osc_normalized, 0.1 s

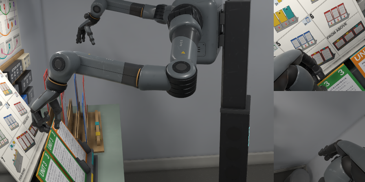R 723 -394 357, 0 0 -100, 91 -42 0, 96, tips 17 -13 122, 29 106 123, 6 107 125, -18 107 121. L 437 543 240, -18 -10 -98, -93 -31 20, 14, tips 17 -31 123, 25 -62 124, 6 -62 124, -13 -42 61. Base. Camera -176 1572 689, 29 -92 -28, -96 -29 -4

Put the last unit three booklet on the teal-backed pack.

[0.000, 0.000, 0.000, 0.000, 0.000, 0.000, -1.00, 0.000, 0.000, 0.000, 0.000, 0.000, 0.000, 0.000, 0.000, 0.000, 0.000, 0.000, 0.000, 0.049, -0.049, 0.047, 0.007, -0.006, 0.007, 0.69, 0.000, 0.000, 0.000, 0.000, 0.000, 0.000, 0.000, 0.000, 0.000, 0.000, 0.000, 0.009, 0.000, 0.000, 0.000]
